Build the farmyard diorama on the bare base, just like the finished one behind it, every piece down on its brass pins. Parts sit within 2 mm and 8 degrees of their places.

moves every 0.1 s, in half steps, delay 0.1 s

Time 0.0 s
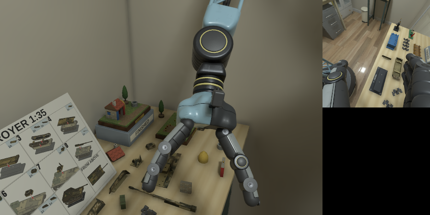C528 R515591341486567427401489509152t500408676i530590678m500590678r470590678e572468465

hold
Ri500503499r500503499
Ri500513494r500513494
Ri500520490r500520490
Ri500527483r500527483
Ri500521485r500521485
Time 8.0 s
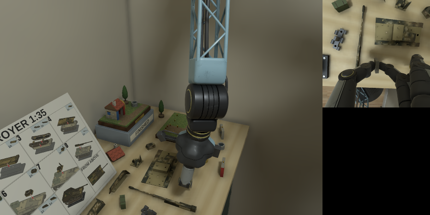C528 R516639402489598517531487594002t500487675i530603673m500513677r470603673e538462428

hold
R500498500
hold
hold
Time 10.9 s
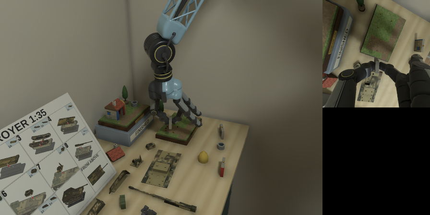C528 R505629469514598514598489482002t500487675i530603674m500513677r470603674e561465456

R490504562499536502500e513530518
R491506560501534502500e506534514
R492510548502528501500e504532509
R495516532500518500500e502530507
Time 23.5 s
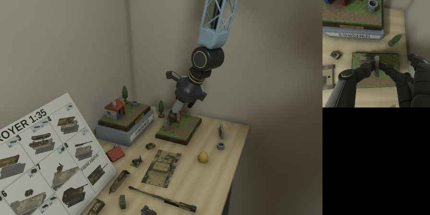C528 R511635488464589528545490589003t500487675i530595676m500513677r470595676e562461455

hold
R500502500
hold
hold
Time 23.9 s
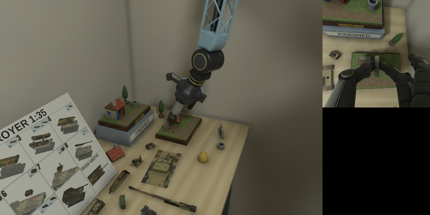C528 R511636488464589528545490589003t500487675i530595676m500513677r470595676e562462456

hold
R500504494e487500488
R497508489502500499500e482504484
R495508488e483508487
R496508491e488504490
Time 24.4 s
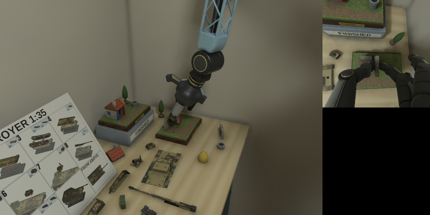C528 R511637486464589529545489589003t500487675i530595676m500513677r470595676e559463453

R500508494e493508496
R501506496e495504496
R501506498
R500506500
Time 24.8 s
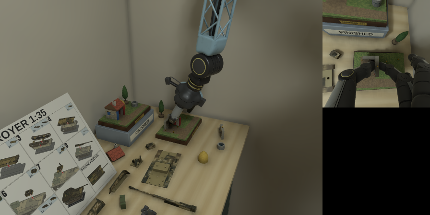C528 R511638485464589529545489589003t500487675i530595676m500513677r470595676e558464453

R500508500
R500510500
R500510500
R502508501
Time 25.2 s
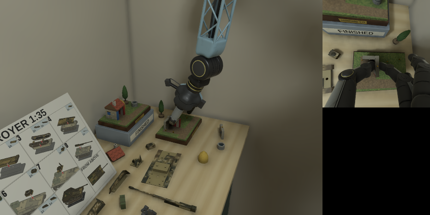C528 R510640485464589529545489589003t500487675i530595676m500513677r470595676e557466453

R502506501
hold
hold
Rt500510495m500483493
Rt500499500m500499500
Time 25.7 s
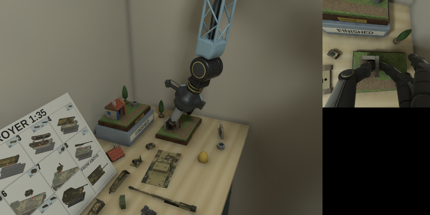C528 R510641486464589529545489588004t500486675i530595676m500514677r470595676e557466453

Rm500501500
hold
Rt500499500
Rm500500499
Rt500496500m500503500
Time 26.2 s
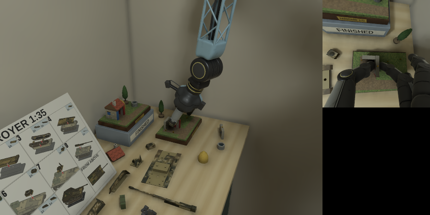C528 R511641485464589529545489589007t500485675i530595676m500515677r470595676e557467453

Rm500504500
Rm500503500
Rt500497500i500513493m500501500r500513493
R501492498t500497501i500520489m500500501r500517491
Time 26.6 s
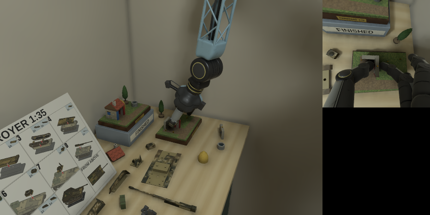C528 R511642486464589529545489588014t500481675i530597675m500519677r470598675e557467453

R502480499500498500500m500501501r500517490
R506470500499490498500t500494501i500514491m500504501r500515490
R517466499499480496500t500494500i500512491m500505500r500513490
R525470499497472495500
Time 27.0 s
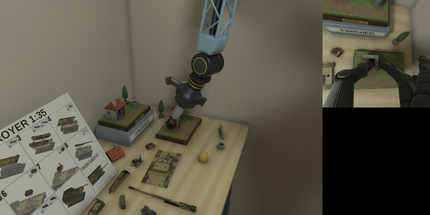C528 R512636485464589526538488592022t500476676i530619662m500522678r470619662e561461455

R530478498496466493500i500505495r500505496
R532486499496464491500
R530490496498464491500r500501499
R530492496498462491500
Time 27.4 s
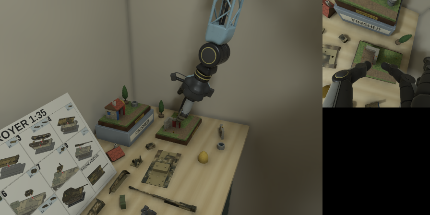C528 R519633484464592516513488598027t500474676i530624657m500524678r470624657e572457462

R530492496498462491500
R532494499500464492500i500501500
R530494496500464492500
R531496494500464492500
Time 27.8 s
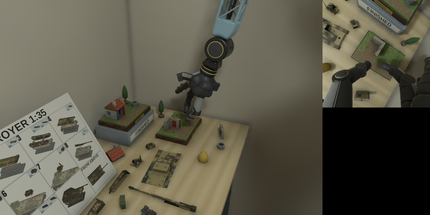C528 R525631483467594506484488598027t500474676i530626656m500524678r470624657e582456468

R532496497500464492500
R530498496502462492500
R529498494503464490500
R529498494505464491500
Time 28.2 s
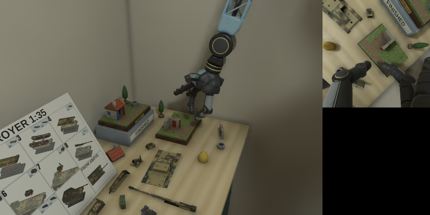C528 R532631482472596500457488589027t500474676i530625657m500524678r470624657e590455472

R530498496504464493500
R531498494504464493500
R531498494504464493500
R529498494506464493500
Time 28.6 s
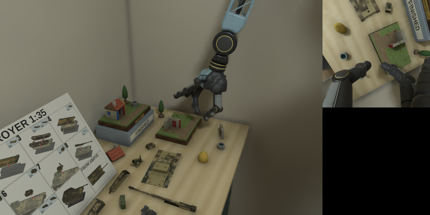C528 R538630481478597497433488574027t500474676i530625657m500524678r470624657e595455474

R529500494506464493500e513496504
R529500494508464494500e510496503
R531500494508464494500e504492499
R531498492507464496500e497488495
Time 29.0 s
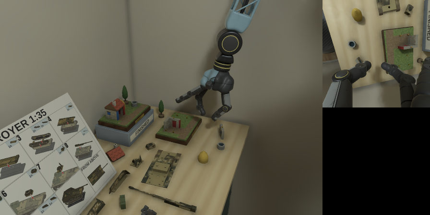C528 R545630479483599497415487552027t500474676i530625657m500524678r470624657e597453474

R531500494507464496500e493490494
R529500494507464496500e484488489
R529502492507464496500e473486484
R529502492509464498500e464486479
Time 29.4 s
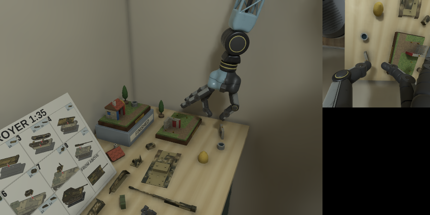C528 R552630478486599498404487526027t500474676i530625657m500524678r470624657e594451472

R527504493509466498500
R523510494507474498500
R513516498504484499500
R507516498502492501500
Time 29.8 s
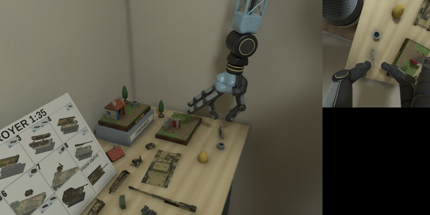C528 R556632477487599500401487506027t500474676i530625657m500524678r470624657e583450466

R504510499
R502504501
R500502500501500498500
hold
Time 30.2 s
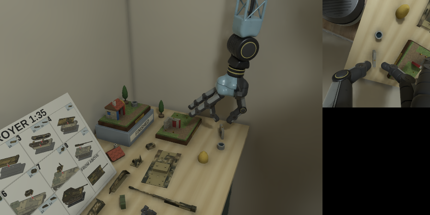C528 R557634477487599501401487504027t500474676i530625657m500524678r470624657e580451465

hold
hold
R502508501
R502518501t500505499i500499501m500493498r500498502
R502530501t500501500i500499500m500499500r500501500
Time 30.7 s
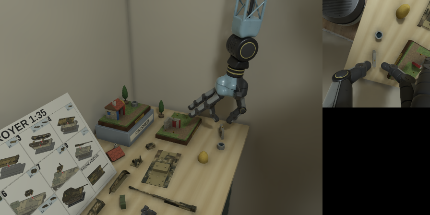C528 R557635477487599501401487504026t500474676i530625657m500524678r470624657e579453465

R502538501t500503499m500496499r500499500
R502534501t500509497i500497502m500488496r500497503
R500526500t500500501i500503497m500501501r500501499
R498516499i500503497
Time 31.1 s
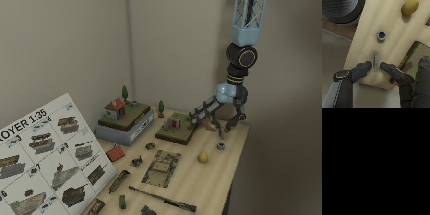C528 R557642477487599500401487504012t500480674i530618663m500515675r470621661e574459464

R501510498i500503497r500503497
hold
Ri500504496
Rt500499500i500506495
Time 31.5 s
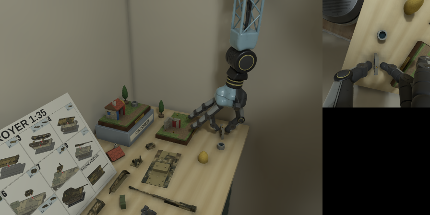C528 R557644477487599501401487504022t500477676i530615665m500521678r470624657e573461464

Rt500502500i500509492m500499500
Rt500506500m500495500
hold
Rt500506500m500495500
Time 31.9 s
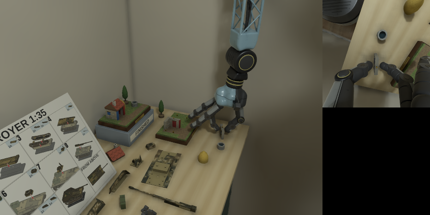C528 R557644477487599501401487504014t500480676i530619662m500518678r470624657e573461464

Rt500506500m500495500
Rt500506500m500495500
Rt500506500m500495500
Rt500504498m500493497r500499501
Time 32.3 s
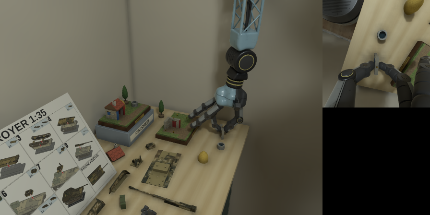C528 R557644477487599501401487504006t500486677i530619662m500515679r470624657e573460464

Rt500512494i500502498m500480491r500494505
Rt500519490i500498501m500469483r500493506
Rt500521489i500495504m500467482r500492506
R500494500t500522489i500495504m500467482r500492506
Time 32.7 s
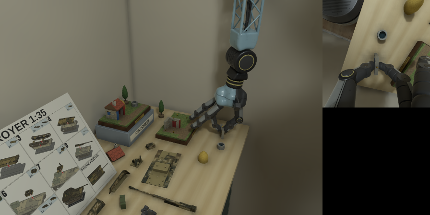C528 R557644477487599501401487504003t500487675i530614666m500513678r470618663e573461464

R500488500i500496503r500492506
R502480501i500497502r500492505
R502474501r500492505
R500472500i500498501r500492505
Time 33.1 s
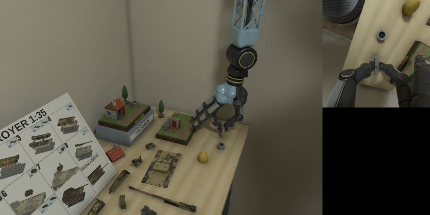C528 R557640477487599501401487504002t500487675i530609670m500513678r470608669e575457464

R500476500i500498501r500492505
R501486498i500497502r500492504
R500492500i500496502r500494503
Rr500495502
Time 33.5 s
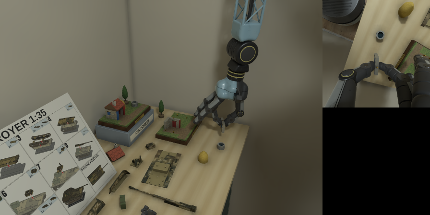C528 R557637477487599501401487504002t500487675i530606672m500513678r470598675e577453464

hold
Ri500496502r500497501
hold
R500498500i500496502
R500486500
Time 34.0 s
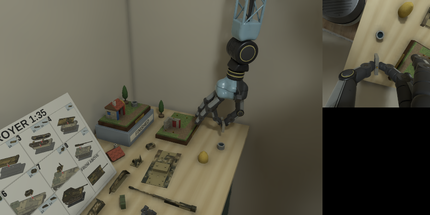C528 R557637477487599501401487504002t500487675i530600674m500513678r470595676e578453465

R496474499500504500500i500497501
R488468499500514500500
R478470496500524500500i500497501
R470476496500532500500
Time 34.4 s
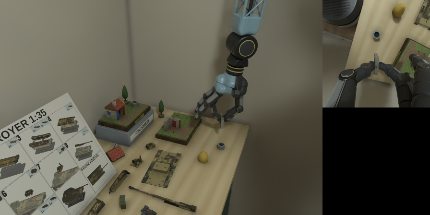C528 R554631477487599502402487514002t500487675i530597675m500513678r470595676e578448463

R466484496498536499500
R465488498498536499500
R467490499500536500500
R464492496500536500500
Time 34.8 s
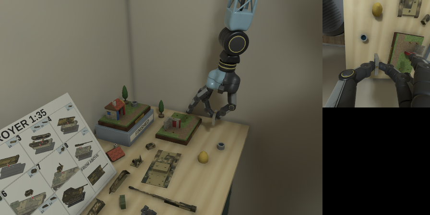C528 R547628476488599505409487540002t500487675i530596676m500513678r470595676e574445459

R464494496501536498500
R467496499501536498500
R467496499500536500500
R464496496500536500500
